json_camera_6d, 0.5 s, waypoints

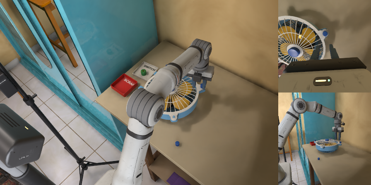R 272 -32 1181, 16 61 78, 91 23 -36, 33. Camera 1095, -16 -61 -78
{"arm": {"position": [0.272, -0.032, 1.181], "rotation": [0.395, -0.762, 0.513, 0.905, 0.227, -0.359], "gripper": 0.033}}

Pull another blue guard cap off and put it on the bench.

{"arm": {"position": [0.292, -0.062, 1.201], "rotation": [0.398, -0.766, 0.506, 0.904, 0.234, -0.358], "gripper": 0.033}}
